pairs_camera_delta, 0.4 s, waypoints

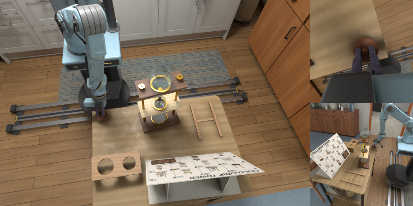R -278 57 1090, -1 84 54, -100 -2 1, 16. Base. Camera 1742, 0 -50 -87

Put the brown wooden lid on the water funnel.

position x=+62 y=-55 z=-120 rotation rx=+0.5 ry=-5.8 rz=-9.6 grip=-7 | base forward=+0 left=+0 turn_left=+0.0
